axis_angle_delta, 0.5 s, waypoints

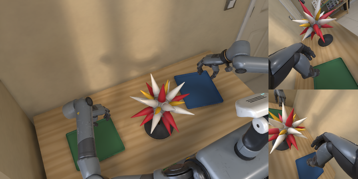R 466 -219 391, -1 0 -100, 91 42 -1, 45, tips 17 16 124, 26 77 125, 6 77 125, -13 40 66. L 570 334 230, 0 -1 -100, -20 98 -1, 44, tips 17 -16 123, 26 -77 125, 6 -77 124, -13 -40 66. Base. Camera -66 445 1253, 56 -27 -78, -47 -88 -3

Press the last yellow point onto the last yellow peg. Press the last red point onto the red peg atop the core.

right position: -1.7 -9.1 -8.1; rotation: 0.00 0.00 1.00 20.2; gripper: 4.5; thumb: 0.0 0.0 0.0; index: 0.0 0.0 0.1; middle: 0.0 0.0 0.0; ring: 0.0 0.0 0.0
left position: 0.0 0.0 0.0; gripper: 4.4; thumb: 0.0 -0.1 0.0; index: 0.0 0.0 0.0; ring: 0.0 0.0 0.0
base: 0.0 0.0 0.0
